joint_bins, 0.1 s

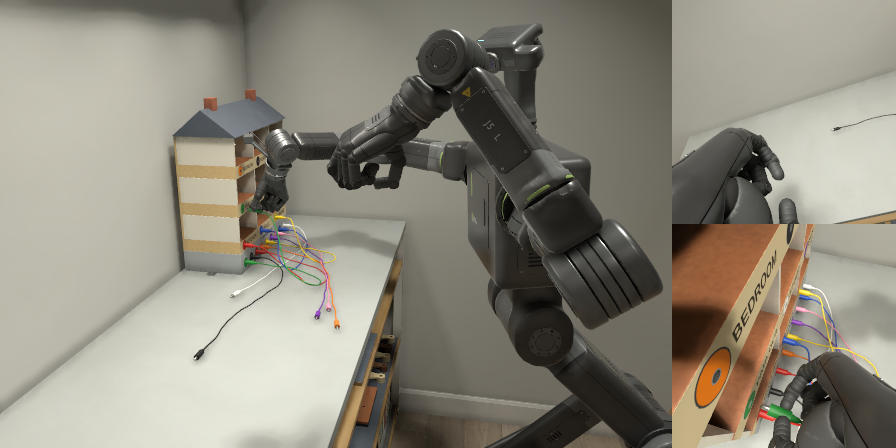R joints 96 47 -87 84 62 -95 152, 612 -350 170, 52 19 -84, -24 -91 -35, 0, tips 18 35 106, 19 56 108, 7 45 62, -10 44 56, -22 42 50. L joints 117 82 -58 116 107 -98 47, 335 327 401, 0 -29 -96, -100 0 0, 10, tips 17 -29 106, 18 -65 108, 6 -43 74, -10 -40 66, -21 -39 59. Torso joints 251. Base. Camera 365 1132 602, 2 -95 -30, -100 -2 -1

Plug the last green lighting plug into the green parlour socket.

128 127 128 127 128 127 127 0 128 128 128 128 128 128 128 128 128 128 128 128 128 128 128 128 128 128 128 128 128 128 28 128 128 128 128 128 128 128 128 128 128 128 128 128 128 128 128 128 128 128
